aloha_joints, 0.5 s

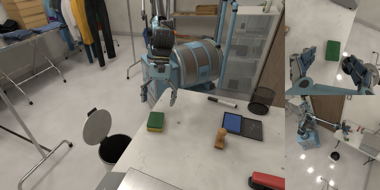R joints -70 37 108 -9 65 -161, 601 864 843, 27 35 -90, 80 -59 1, 108. Camera 809 1402 1295, -21 -79 -58, -95 31 -8
[-1.230, 0.653, 1.892, -0.162, 1.131, -2.814, 0.90]

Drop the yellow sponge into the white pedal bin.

[-1.224, 0.688, 1.922, -0.158, 1.129, -2.820, 0.90]
